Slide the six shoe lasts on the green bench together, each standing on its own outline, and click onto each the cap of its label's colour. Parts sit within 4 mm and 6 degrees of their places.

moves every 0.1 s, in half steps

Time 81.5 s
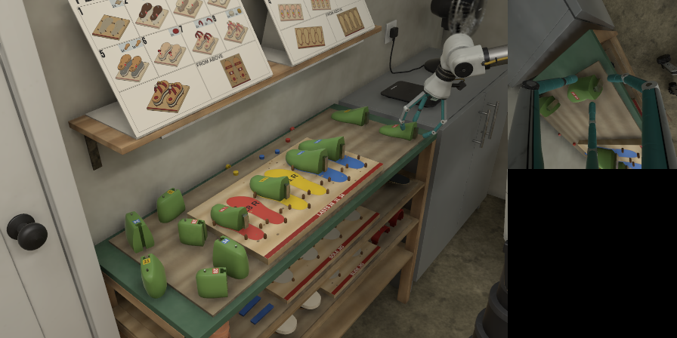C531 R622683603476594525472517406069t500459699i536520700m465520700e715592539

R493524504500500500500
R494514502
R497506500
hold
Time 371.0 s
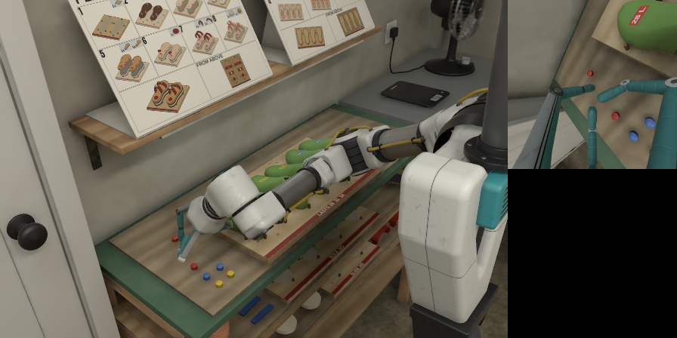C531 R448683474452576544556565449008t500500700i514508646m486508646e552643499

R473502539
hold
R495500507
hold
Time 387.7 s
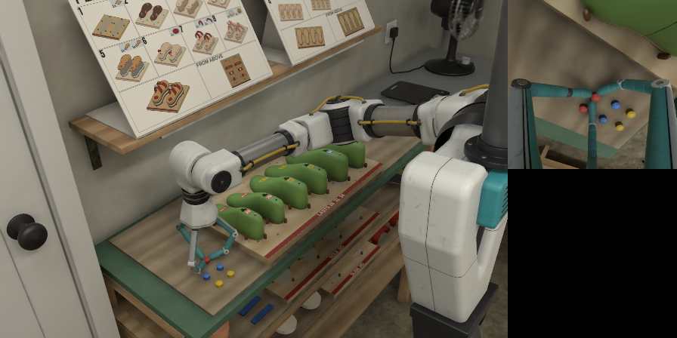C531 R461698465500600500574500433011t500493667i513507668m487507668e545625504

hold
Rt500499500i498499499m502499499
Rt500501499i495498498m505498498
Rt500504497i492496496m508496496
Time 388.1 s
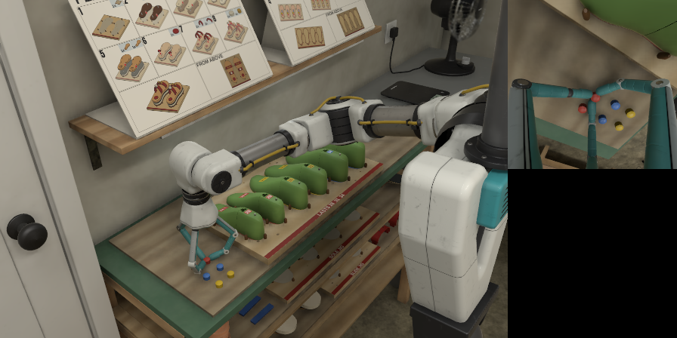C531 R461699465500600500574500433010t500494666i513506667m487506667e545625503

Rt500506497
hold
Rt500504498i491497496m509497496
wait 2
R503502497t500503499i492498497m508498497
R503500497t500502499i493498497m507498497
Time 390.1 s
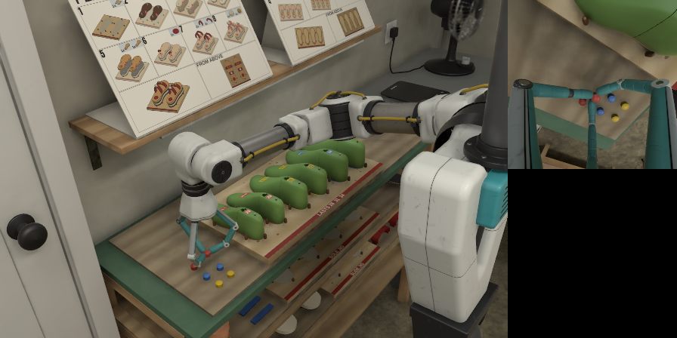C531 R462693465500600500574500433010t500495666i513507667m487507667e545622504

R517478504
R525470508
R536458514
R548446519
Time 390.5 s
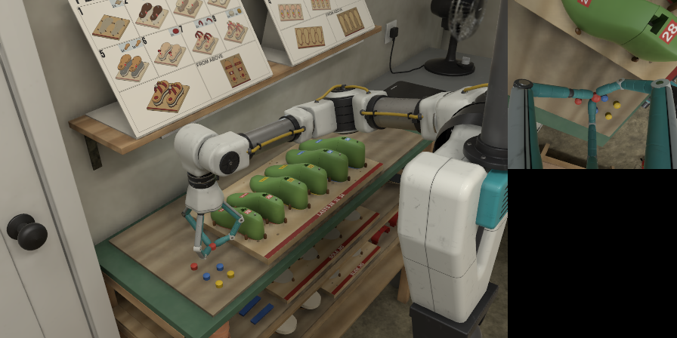C531 R466688467500600500574500433010t500495666i513507667m487507667e547620507

R560438525
R571432528
R578436533
R578442533i493499497
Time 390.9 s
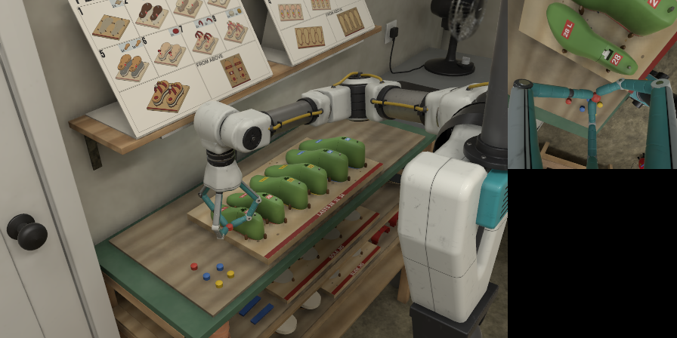C531 R477678472499600500574500432010t500495666i513507667m487507667e556615514

R574456531
R565468526t500500501
R552480521m507499497
R540488516
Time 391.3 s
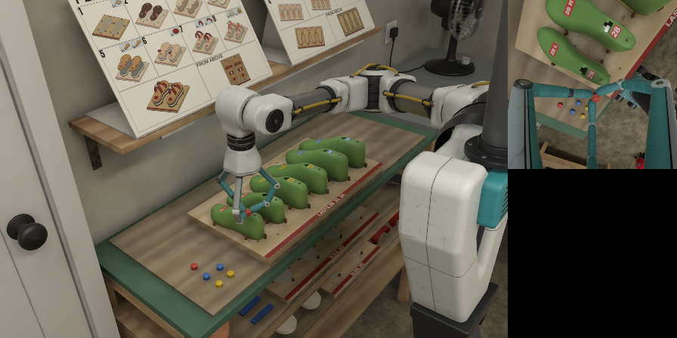C531 R487673477499600500574500433010t500494667i513507667m487507667e567613520

R526496509t500501499
R517500504
hold
hold
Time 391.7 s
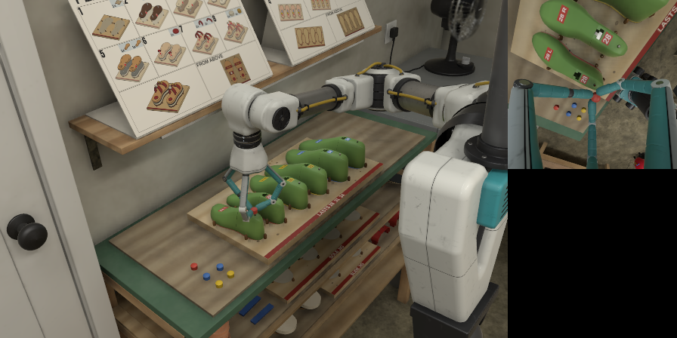C531 R490673478500600500574500433010t500495666i513507667m487507667e570613521

R500498497
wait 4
R500500500
R500504503
R501510507
R500514513
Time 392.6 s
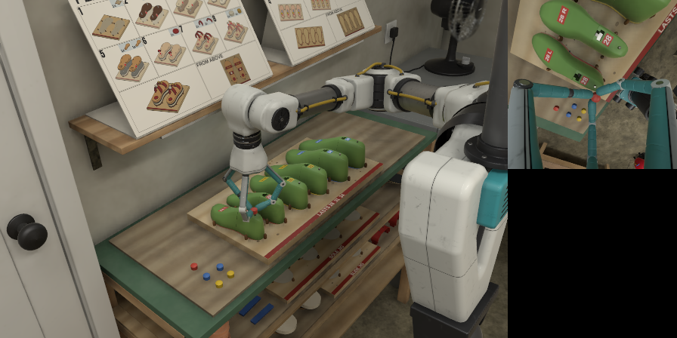C531 R490674479500600500574500433010t500495666i513507667m487507667e570613521

R502512512
R501510510
R501508504
R500508503
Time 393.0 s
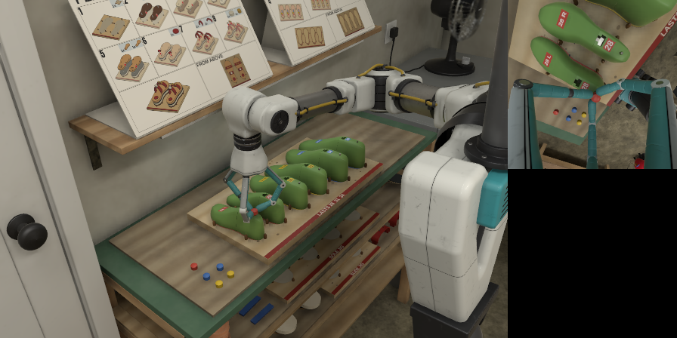C531 R490676481500600500574500433010t500495666i513507667m487507667e571614521

R501506502
R501504502
R501502502
R501502502
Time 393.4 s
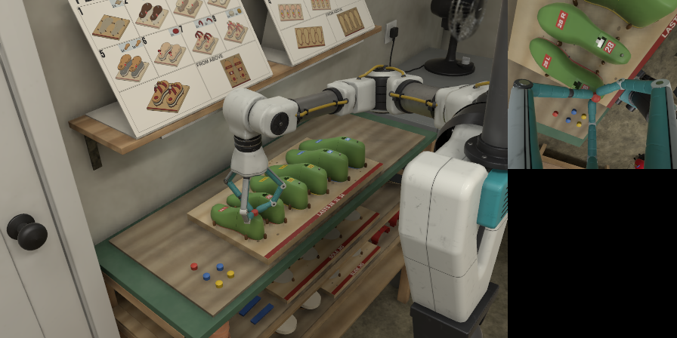C531 R490677481500600500574500433010t500495666i513507667m487507667e572614521

R501500502
R500500500
R500500497
R498500494
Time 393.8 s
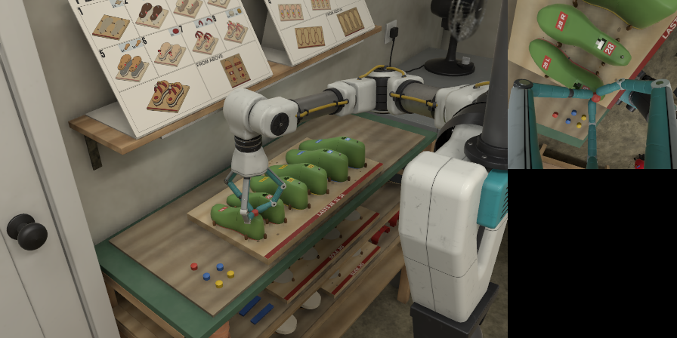C531 R490678482500600500574500433010t500495666i513507667m487507667e572614521

R499500493
hold
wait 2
Ri495499498m505499498
Ri498500499m502500499
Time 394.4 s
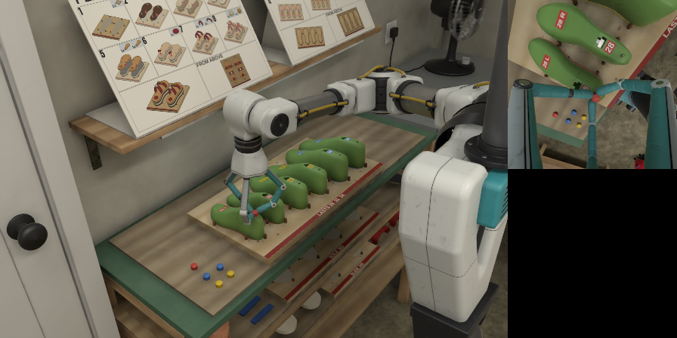C531 R490678481500600500574500433010t500495666i513507667m487507667e572615521

Rt500499500i501500500m499500500
Rt500498500i501501500m499501500
Rt500497500i502501500m498501500
Rt500497500i502502500m497502500
Rt500493500i505503500m495503500
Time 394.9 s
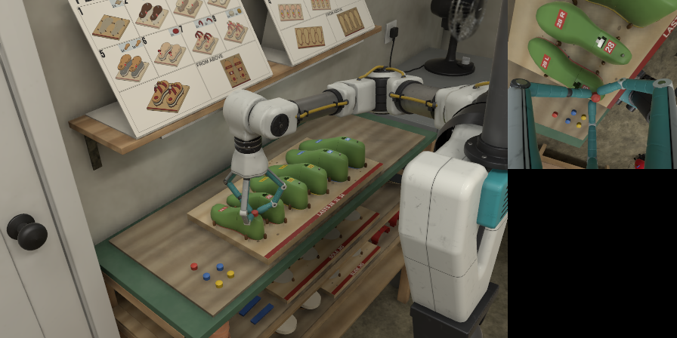C531 R490678481500600500574500433014t500492666i514508667m486508667e572615521

Rt500490501
Rt500491501i502501500m498501500
Ri499500500m501500500
Rt500497501
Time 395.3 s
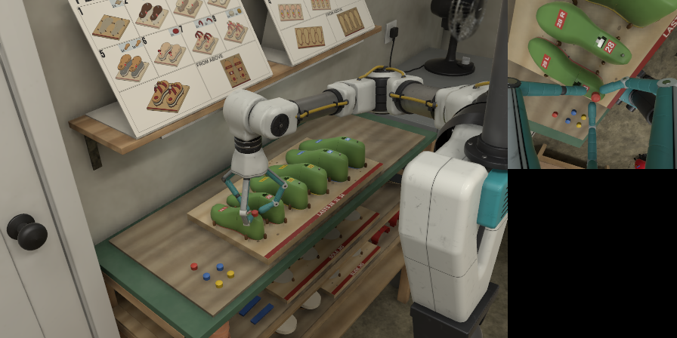C531 R490678481500600500574500433027t500482667i518510667m482510667e572615521

R499494498
R500490497
R503488495
R506488492
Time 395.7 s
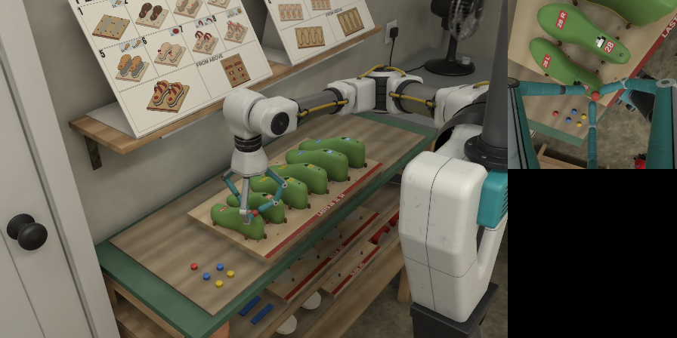C531 R490677481500600500574500433027t500480668i517510667m483510667e572614521

R509488492
R509490492
hold
hold
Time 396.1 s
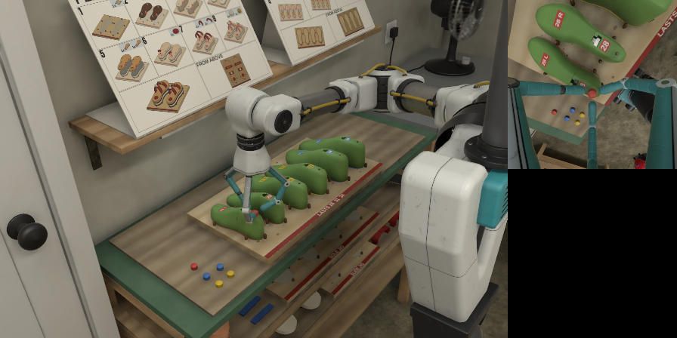C531 R491676480500600500574500433027t500480668i517510667m483510667e573614521

hold
Rt500503499i498499500m502499500
Rt500505499i496497500m504498500
Rt500505500m504498500
Rt500505500i496498500m504498500
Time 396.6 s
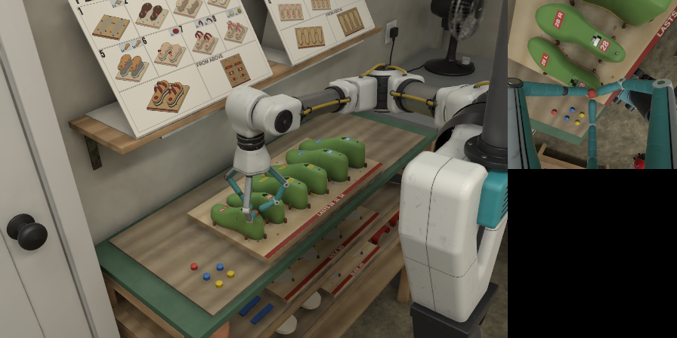C531 R492676480500600500574500433017t500485667i513507667m487508667e573614521

Rt500504500i496498500m504497500
Rt500505500i496498500m504497500
Rt500505500i496498500m504497500
Rt500505500i496498500m504498500
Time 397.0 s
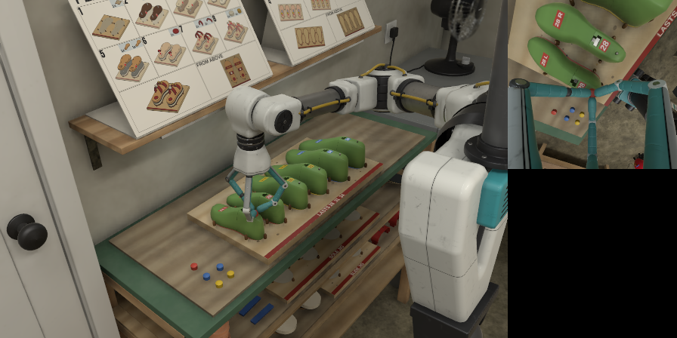C531 R492676480500600500574500433007t500491667i509505667m491505667e573614521

Rt500505500i496498500m504498500
Rt500505500i496497500m504498500
Ri496497500m504498500
R500502497t500501499i499499499m501499499
R500504497t500503498i497498498m504498498
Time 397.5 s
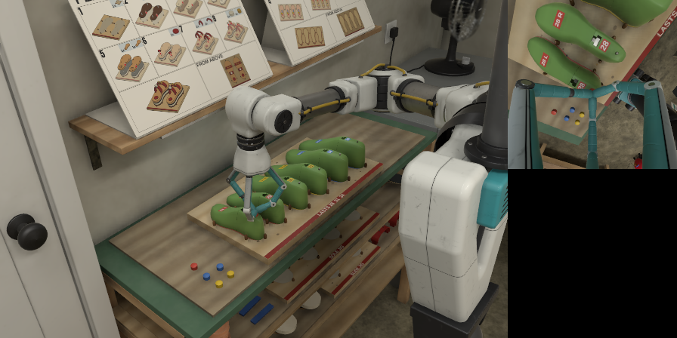C531 R492676480500600500574500433000t500495668i506503668m494504668e573614521

R500510497t500504498
R500514497
R500518497t500503499
R502520496t500504498i495496497m505496497
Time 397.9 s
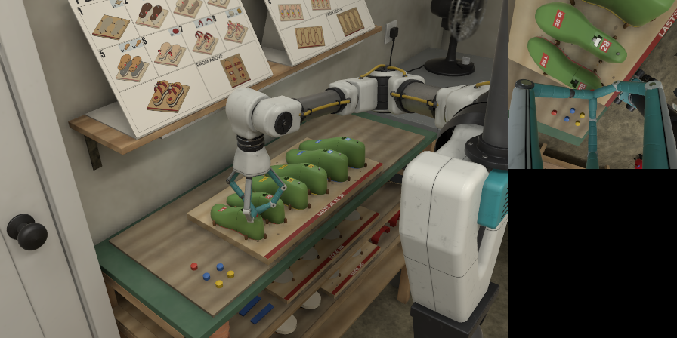C531 R491676480500600500574500432000t500496667i506504667m495504667e573614521

Rt500507497i491494495m509494495
Rt500509495i488492493m512492493
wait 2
R502512493
R502510493
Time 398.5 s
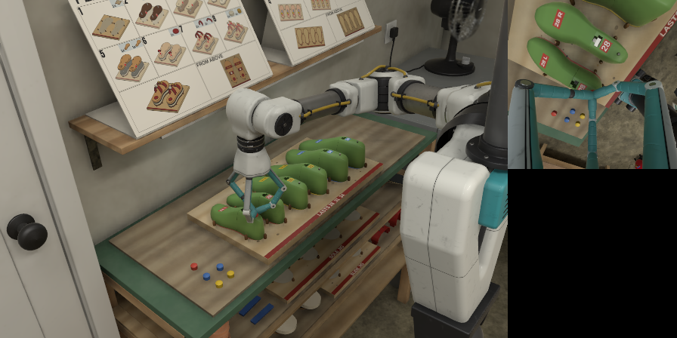C531 R491677481499600500574501432000t500497665i505504666m495503666e573615521

R502504493
R500496494
R498488491
R488484486500504500500i489493494m511494494
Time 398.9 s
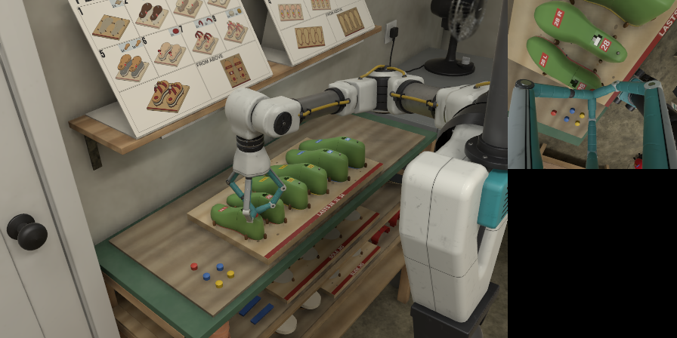C531 R491676480500600500574500432000t500496666i505503667m495502667e572614521

R469486479501512502500t500503497i494497496m506497496
R447498469501520502500t500493500i504502499m496503499
R423516455502530499500t500485501i511506500m489507500
R405534444502536499500t500486502i511506501m489507501
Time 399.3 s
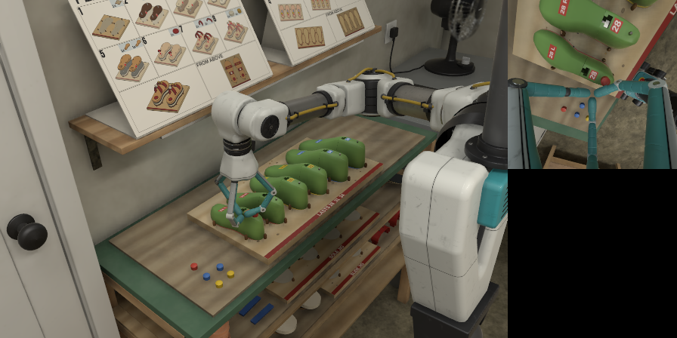C531 R484676476500600500567500426008t500489666i509505666m491505666e565615518

R393544436500540500500
R389548434501542502500i503502501e399524437
R389550434501542502500
R394552438501542502500
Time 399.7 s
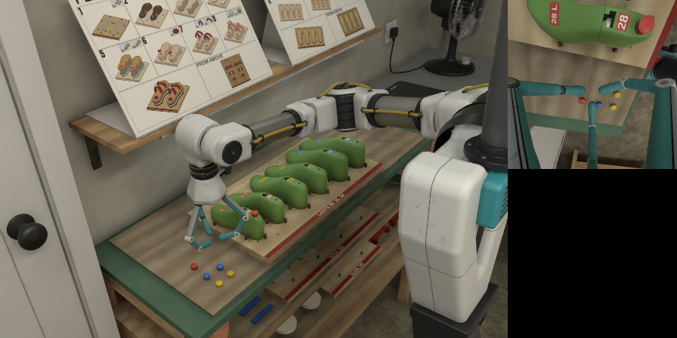C531 R467684466501600500549500413025t500481668i517509668m484509667e548619508

R406548446500536503500
R427544457500528503500
R451534471500518503500
R474524482501510502500
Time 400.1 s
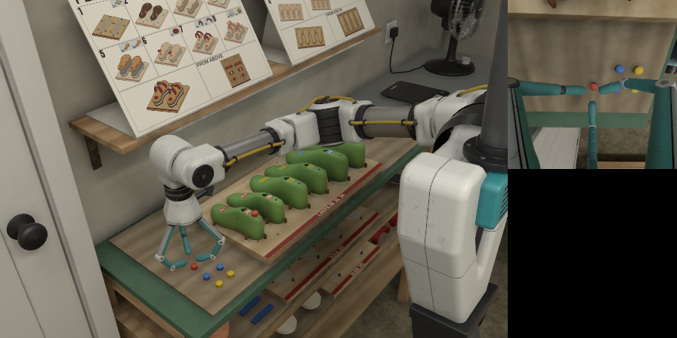C531 R454691459501600500533500406025t500481668i517510668m484509667e537622498

R489512491501506502500
R496504495
hold
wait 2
R502502499
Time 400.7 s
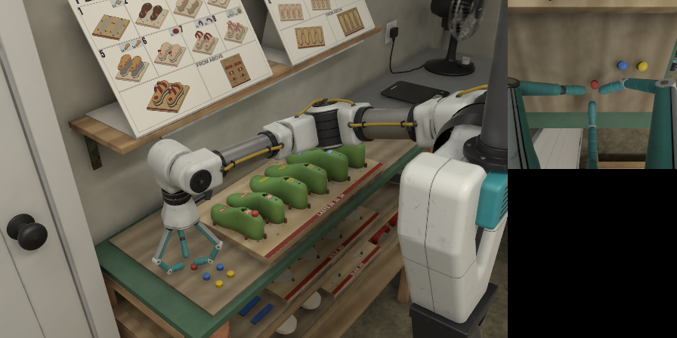C531 R452693458500600500531500405025t500481668i517510668m484509667e536623497

R504506502
R508512506
R512516511
R512520511
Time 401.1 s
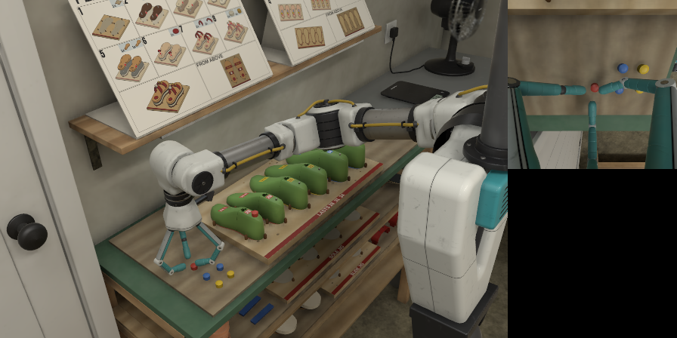C531 R453695459500600500531500405025t500481668i517510668m484509667e537624497

R509522508
R505520503
R503518500
R502514499
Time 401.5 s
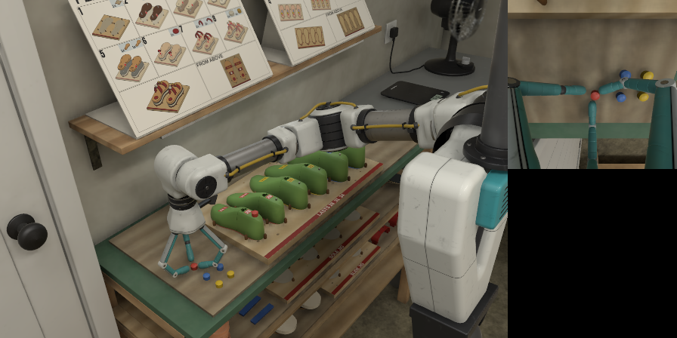C531 R454698460500600500531500405025t500481668i517510668m484509667e539626498

hold
hold
R502506496
Rt500504501i496497500m504498500
hold
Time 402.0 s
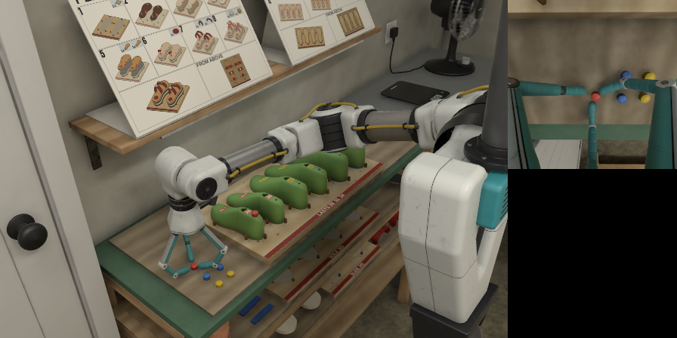C531 R454699461500600501531501405025t500482666i517510667m484509667e539626498

Rm504498500
R502506493t500504501i496498500m504498500
Rt500504501i499500500m500500501
Ri500501500m499500500
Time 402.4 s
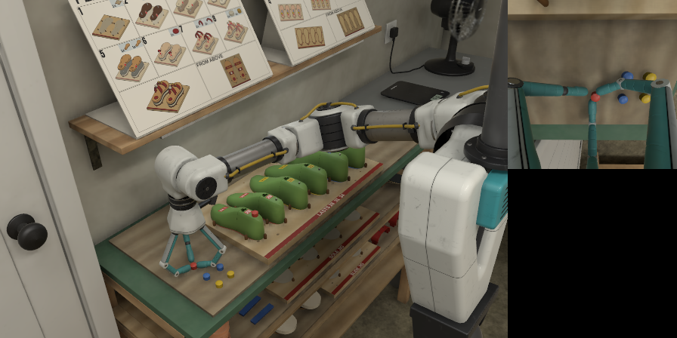C531 R454698461500600501530501405017t500485667i513507668m488507668e539626498

Rt500504501
Rt500504501
Rt500504501
Rt500505500
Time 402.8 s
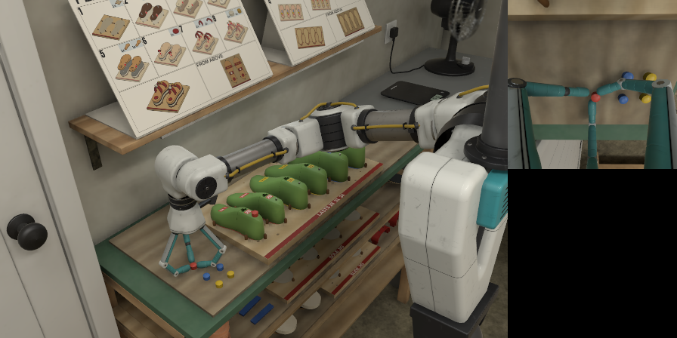C531 R454698461500600501530501405016t500488667i513508668m486507668e539626498

Rt500505500
hold
Rt500504501
Rt500504501
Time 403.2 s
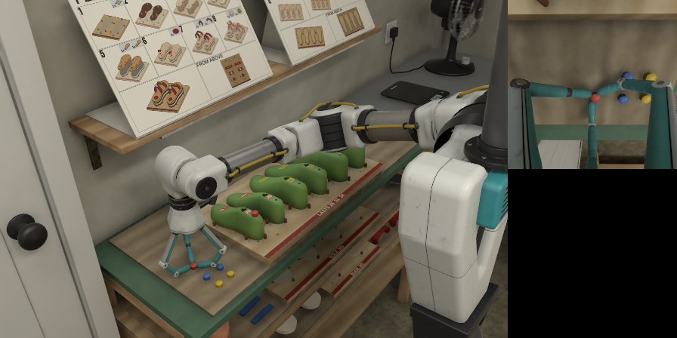C531 R454699461500600500530501405013t500492667i513508667m486507667e539626498

Rt500504501
Rt500504501
Rt500499500i499499499m501500499
Rt500501499i496498498m504498498
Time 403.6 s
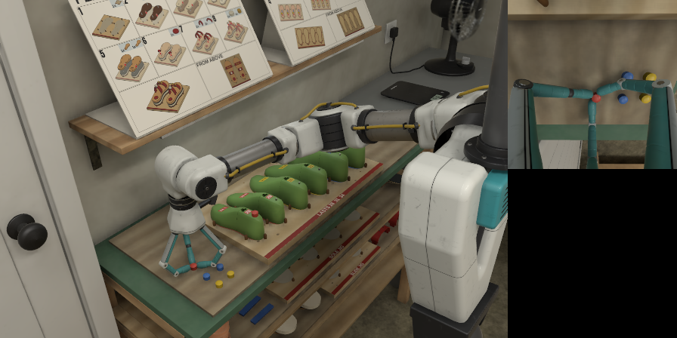C531 R454699461500600500530500405011t500494666i513507667m487507667e539626498

Rt500504497i493496496m507497496
Ri493496496m508496496
hold
hold
Ri492497497
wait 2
R500502494i493498498m507498498
R500498494t500503499i494498498m506498498
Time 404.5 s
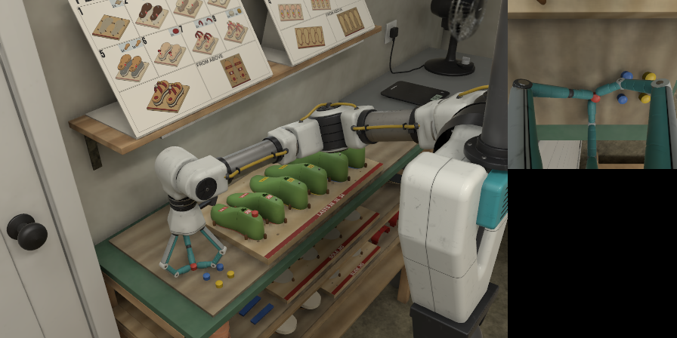C531 R454699461500600500531500405009t500495665i513506666m487506666e539626498

R500490494i494499498m506499498
R500482494t500502499
R502474496t500501500i495499498m505499498
R500468497
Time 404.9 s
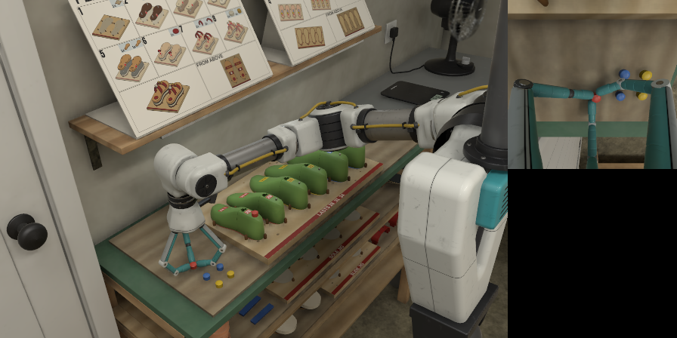C531 R455696460500600500531500405009t500496665i513507667m487507667e538625498

R502472499
R500478497
R500486497
hold
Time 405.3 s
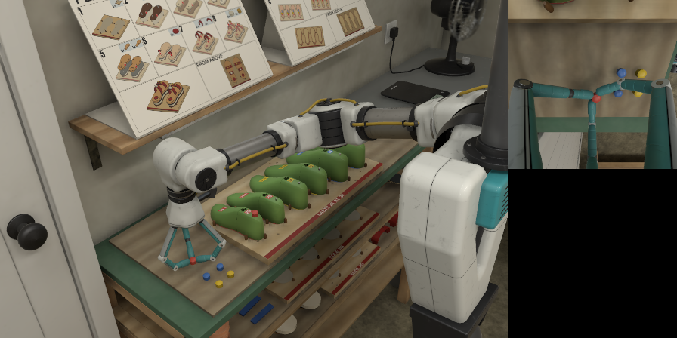C531 R455693460500600500531500405009t500495666i513507667m487507667e538624498

hold
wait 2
R504494502
R510490505m506499498
R520482512
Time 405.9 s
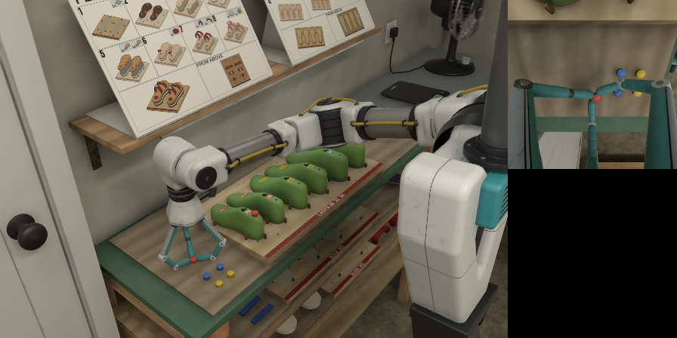C531 R455693461500600500531500405009t500495666i513507667m487507667e539623499

R531474518
R543462529i494499497
R555452537
R569444547m506499497
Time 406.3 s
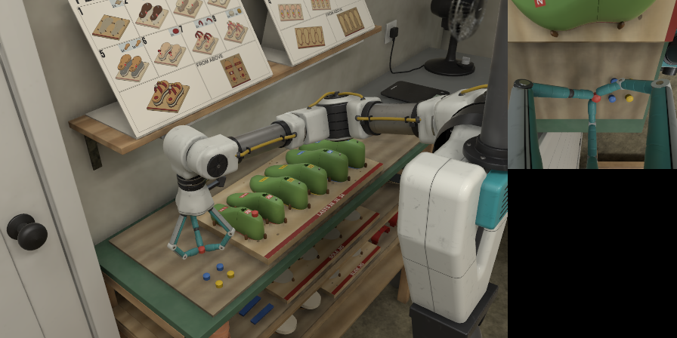C531 R461688465500600500531500405009t500495666i513507667m487507667e544622504

R581438552e573468558
R589434555
R593432560
R597440562
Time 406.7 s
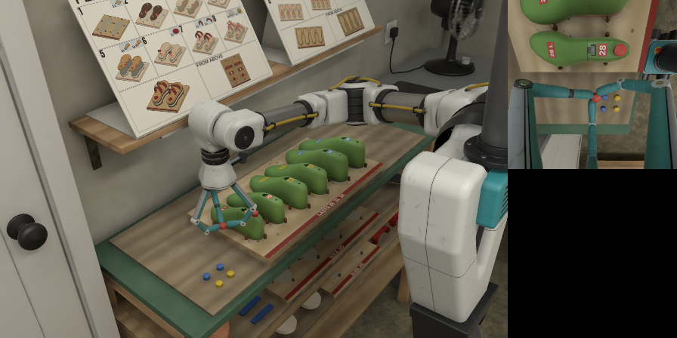C531 R474678474499600500531501405009t500495666i513507667m487507667e557617514

R599450563
R596464563
R593476560
R582488553
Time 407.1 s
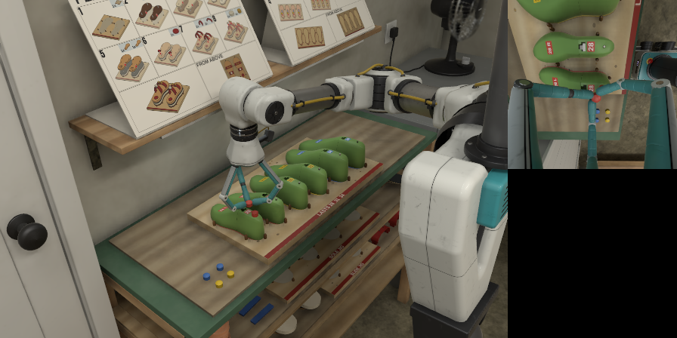C531 R489671485499600500531500405009t500495666i513507667m487507667e573614521

R573498546t500500501
R557506536
R543510526
R529510515
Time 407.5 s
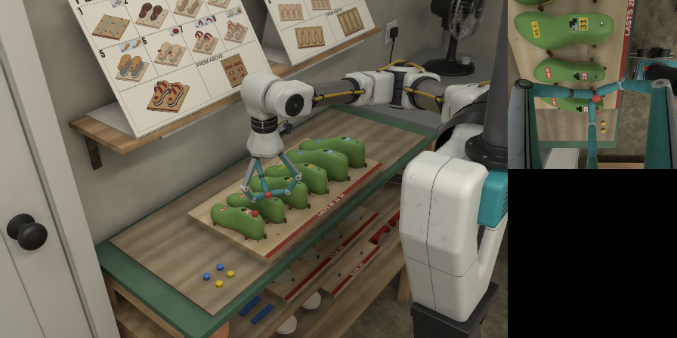C531 R500672492500600500531500405010t500495667i513507667m487507667e584613524

R518508509t500501499
hold
R503502500
Ri494500498
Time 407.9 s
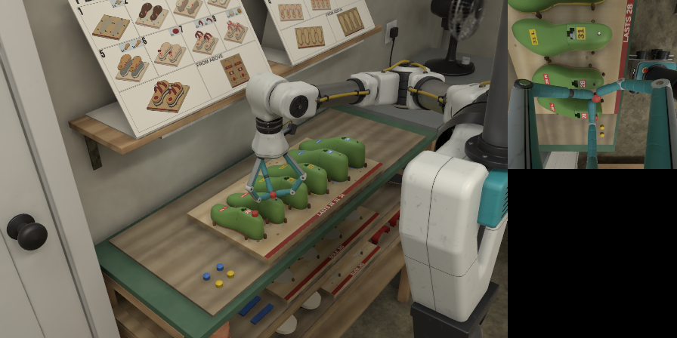C531 R502673493500600500531500405009t500495666i513507667m487507667e587614525

hold
hold
hold
hold
R502500499
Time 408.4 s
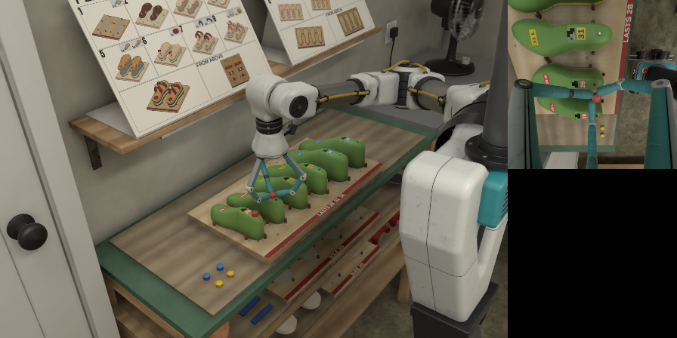C531 R502673493500600500531500405010t500495666i512507667m487507667e587614525

R503502503
R508508509
R509512513
R510512512i494499497
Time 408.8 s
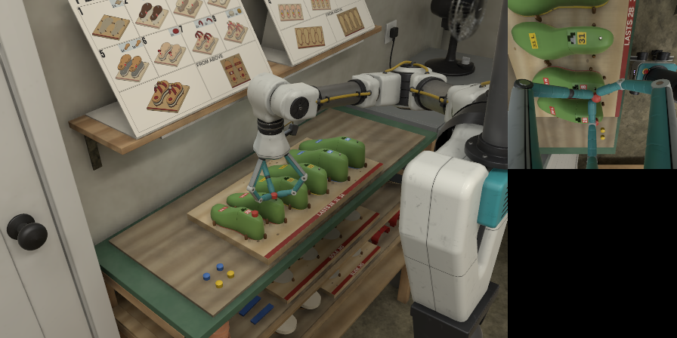C531 R503674495500600500531500405010t500495666i512507667m487507667e588614525

R508510509
R504508505
R501508502t500500501
R503506500
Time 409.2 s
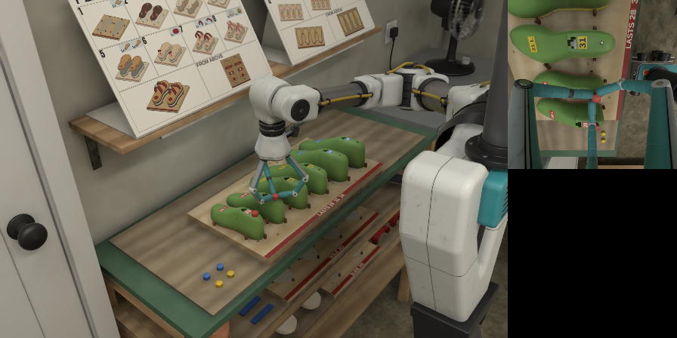C531 R504677496500600500531500405010t500495667i512507667m487507667e590615525

R503504500
R504502502t500500499
Rm506500497
R503500500
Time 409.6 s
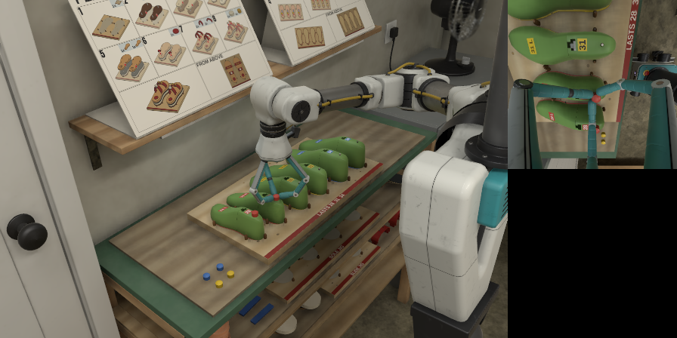C531 R504677497500600500531500405010t500495666i512507667m487507667e591615525

Rt500502499i496497498m505498498
R500500497
R498500494
hold
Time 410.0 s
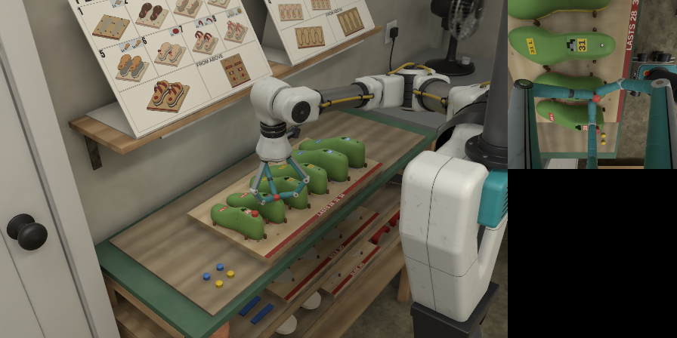C531 R504678497500600500531500405009t500495666i513506667m488507667e591615525

Ri495499498
Rm504498498
hold
hold
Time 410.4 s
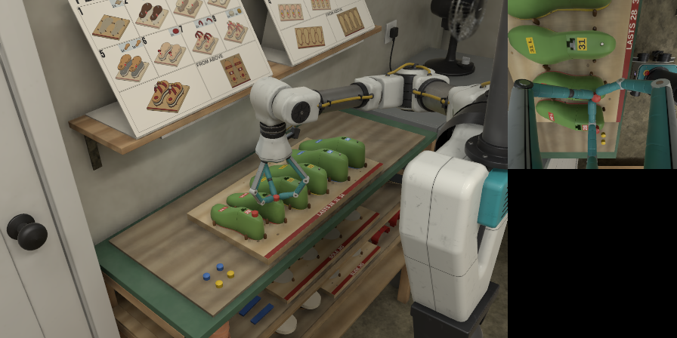C531 R504678497500600500531500405009t500495666i513506667m487507667e590615525

Rt500501500i497499499m502499499
Rt500500501i500499500m501500500
Rt500499500i501500500m499501500
Rt500498499i502501500m498501500
